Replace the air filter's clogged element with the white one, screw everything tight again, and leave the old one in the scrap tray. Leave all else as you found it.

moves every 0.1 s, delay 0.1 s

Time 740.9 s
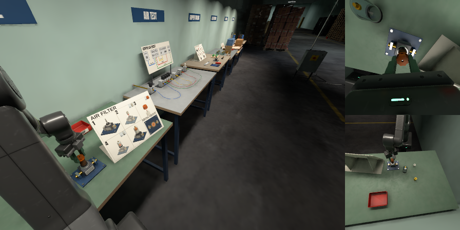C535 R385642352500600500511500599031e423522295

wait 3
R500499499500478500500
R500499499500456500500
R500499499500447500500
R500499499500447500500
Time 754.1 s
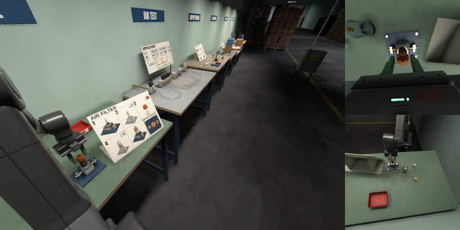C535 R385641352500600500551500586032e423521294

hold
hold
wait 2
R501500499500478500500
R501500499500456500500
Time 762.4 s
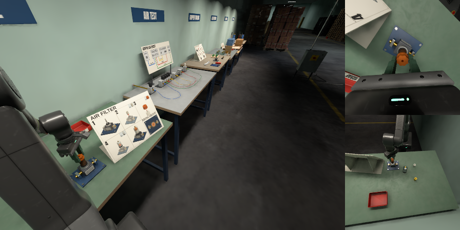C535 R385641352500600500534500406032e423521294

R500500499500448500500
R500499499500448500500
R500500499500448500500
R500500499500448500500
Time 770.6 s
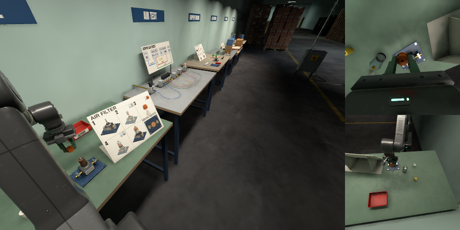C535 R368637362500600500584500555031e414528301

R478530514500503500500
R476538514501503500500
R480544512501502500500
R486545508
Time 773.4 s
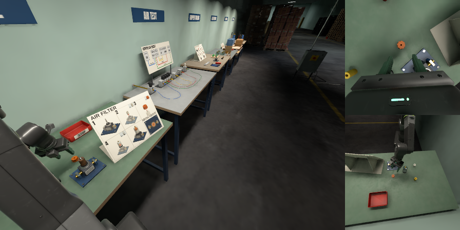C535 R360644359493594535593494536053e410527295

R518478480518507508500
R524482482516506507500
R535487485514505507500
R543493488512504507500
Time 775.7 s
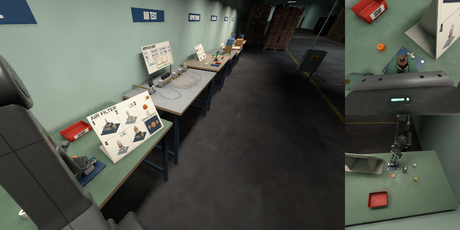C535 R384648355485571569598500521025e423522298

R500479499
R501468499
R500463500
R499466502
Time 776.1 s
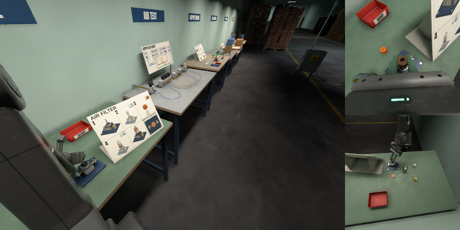C535 R384638355485571569598500522025e429519291

R497474503
R498486503
R499495501
hold
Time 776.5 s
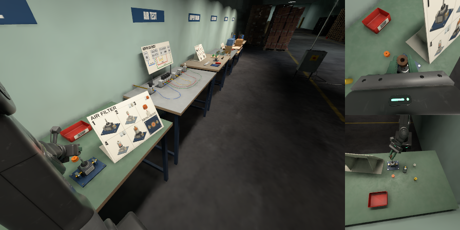C535 R383629356485571569598500521025e435515282

hold
R492499510
R483499521
R475503531
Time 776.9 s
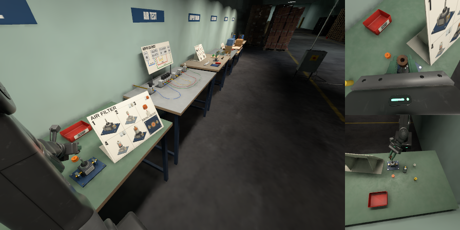C535 R379629361485571569598500521025e432516285

R469506538
R466509541
R466509541
R467508541
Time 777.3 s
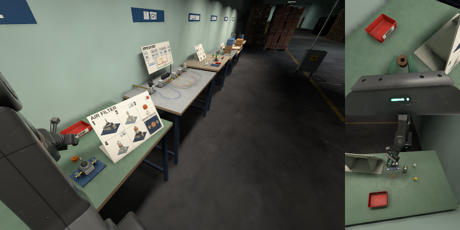C535 R367632375485571569598500521025e422521294

R467507541
R467507541
R467508541
R467508540
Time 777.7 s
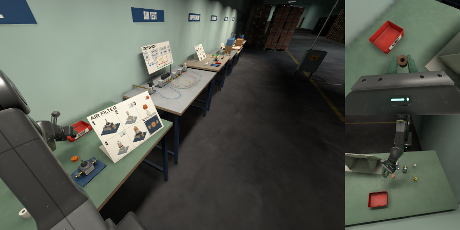C535 R352636394485571569598500521025e410531305

R467507540
R467507541
R467508541
R469507538
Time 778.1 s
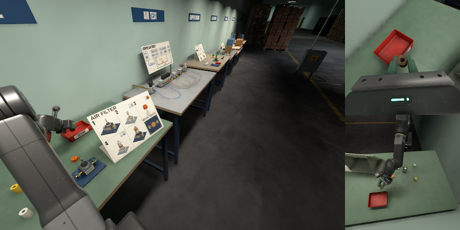C536 R336641414485571569598500521025e396548317

R472506534
R479504526501501500500
R486502517
R493499507
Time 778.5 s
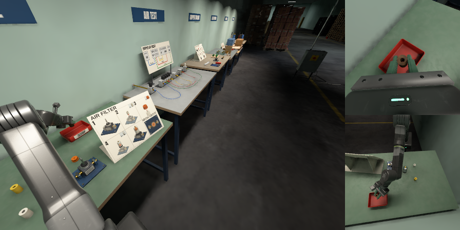C536 R327643425486571569598499521025e390559322

hold
R501499499
hold
hold
R500509502
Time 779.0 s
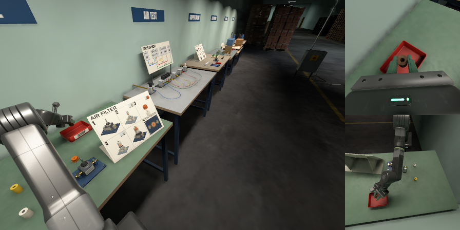C536 R326643426486571569598500521025e388561324

R499520506
R499530508
R499535507
R500533503
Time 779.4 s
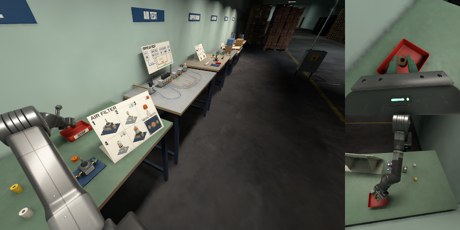C536 R325653429486571569598499520025e386570328

R501526500
R501516499
R501509499
R501504499
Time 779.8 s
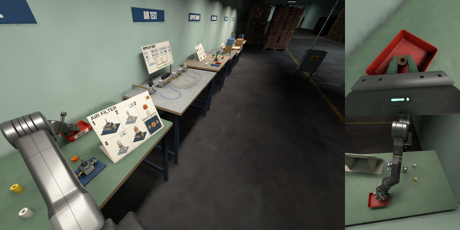C536 R325663429486571569598500520025e384574330

hold
hold
R501500499499500500521
hold
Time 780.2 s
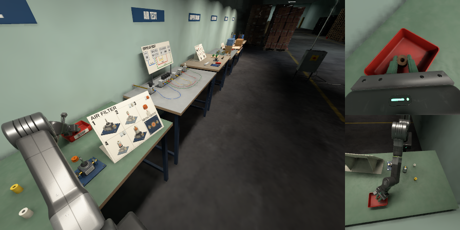C536 R325664430486571569598500521025e384575330

hold
hold
hold
hold
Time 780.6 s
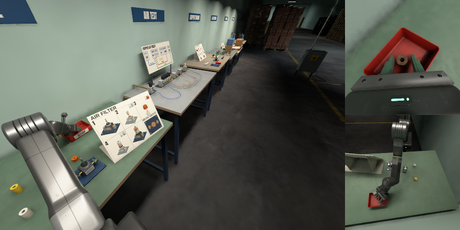C536 R325664429486571569598500521046e384575330

hold
hold
R501485497
R502470493
R503457487
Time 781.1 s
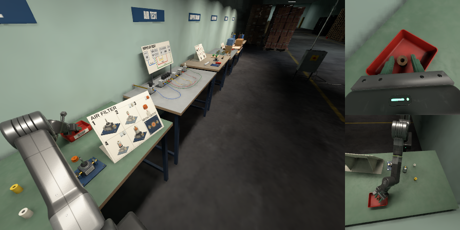C536 R326658428486571569598500521046e386570328

R504455480500498500500
R507465466501496500500
R510479454501495500500
R510488447501494500500
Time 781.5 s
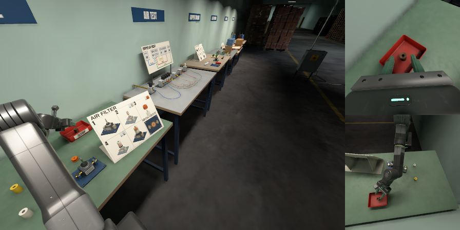C536 R328644415482570569597500526046e392553318

R511491446501493500500
R511493445501493501500
R511493445500493501524
R511494445500493500500
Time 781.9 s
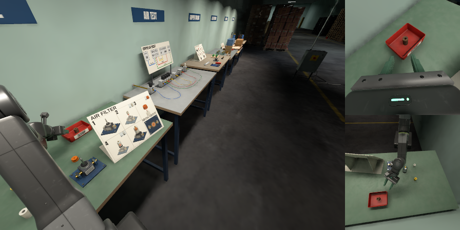C535 R332640394475569568594500534046e398542311

R511494445501493500500
R511493445500493501500
R511493446500493501500
R511493445501493500500
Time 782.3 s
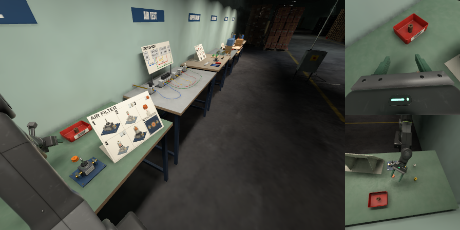C535 R337637368467568566589500545070e408529298

R511494445501493500500
R511494445500493501500
R511496445500493501500
R511500445500493501500
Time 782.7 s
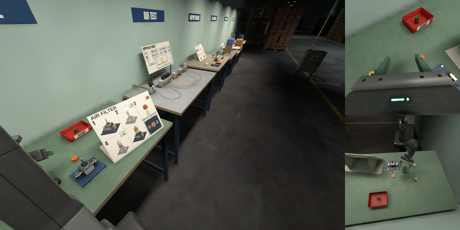C535 R342634344460567563584500554070e415522287

R511505446500493500500
R510512447500493500500
R510517448501493501500
R509522450501493501500
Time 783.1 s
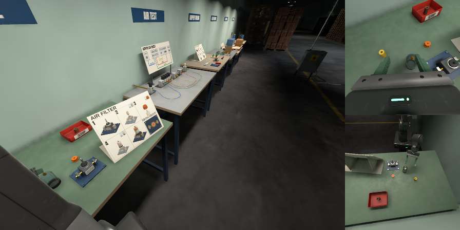C535 R346638324454566560579500561070e418520281

R509526452500494501500
R508528455500494500500
R508527460500494500500
R506521470500496500500
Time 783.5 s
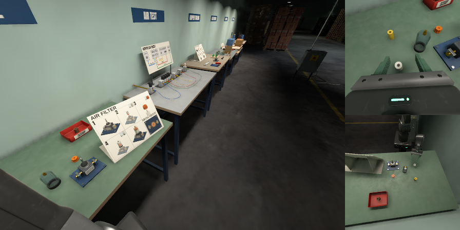C535 R350649304448565556573499568070e409523277

R504513481500498501500
R503506491
R501502497500499500500
hold
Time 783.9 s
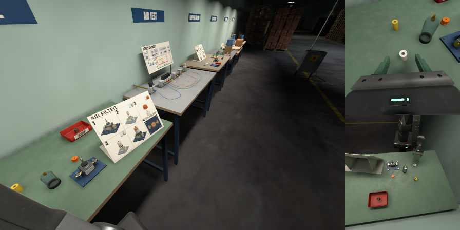C535 R352654297446564555571500570070e401527274

hold
R501499501
hold
hold
hold
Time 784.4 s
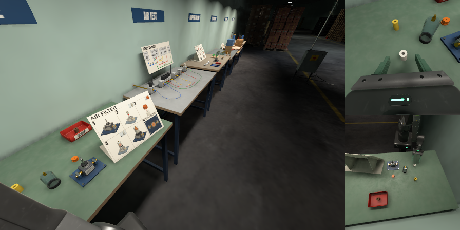C535 R352654297446564555571500570070e401527274

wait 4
R497508506500500500492
R492517511
R488523515
R487524515
R490519512
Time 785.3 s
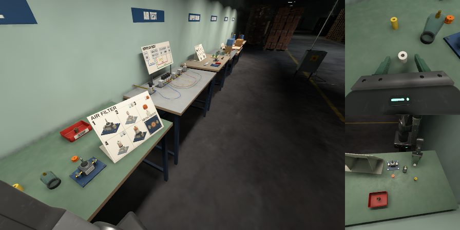C535 R348662301446564555571500570062e391535281

R494512508
R498505504
hold
hold
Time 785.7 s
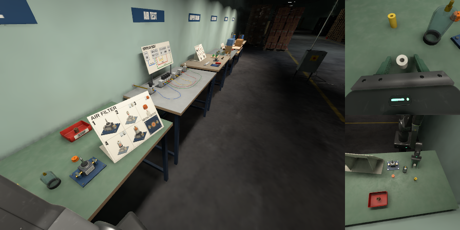C535 R345666304446564555571500570062e388539283

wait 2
R501500500499500500460
R501500500499500500460
R501499500500500500460
hold
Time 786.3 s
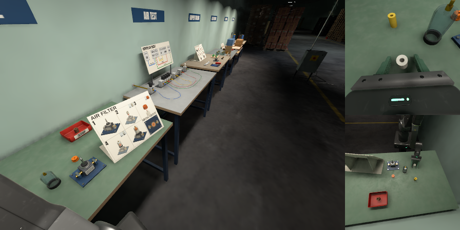C535 R345666304446565554571500570062e388538284

hold
R501500500500500500460
R501500500500500500474
hold
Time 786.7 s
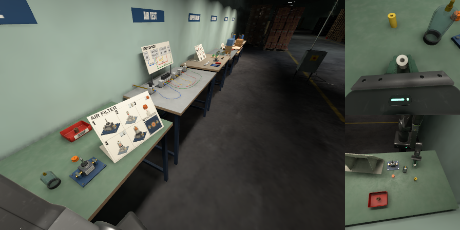C535 R345666304446565554571500570026e388538284

hold
hold
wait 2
R501489500
R502478501500501501500
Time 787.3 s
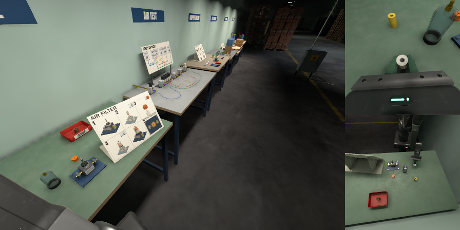C535 R345666304447565554571500570026e388538284

R507468507500503501500
R511466513500505500500
R514472518500506500500
R514482518500506500500
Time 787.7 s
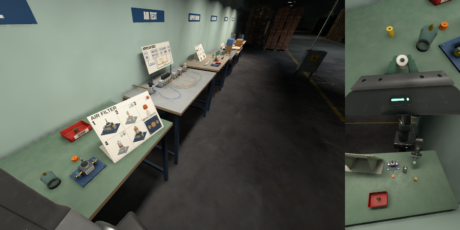C535 R349652309450565557575500566026e404527281

R509491512
hold
R501499500
hold
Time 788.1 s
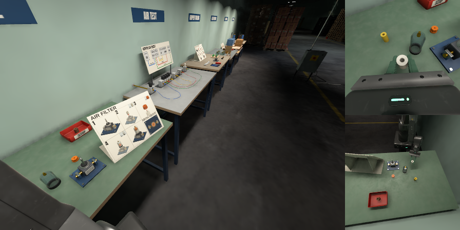C535 R351650312451565559577500564026e407525281

R502498502
R508493511500503500500
R517486521500507500500
R525479531500510500500
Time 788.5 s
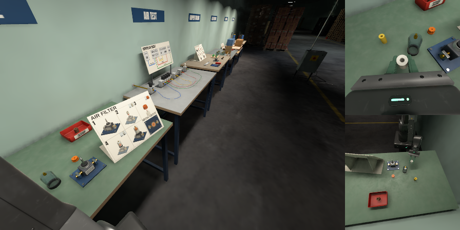C535 R354647317454565561580500560026e412523282

R530474538500512500500
R532473542501514500500
R533474542501514500500
R533476543500514500500
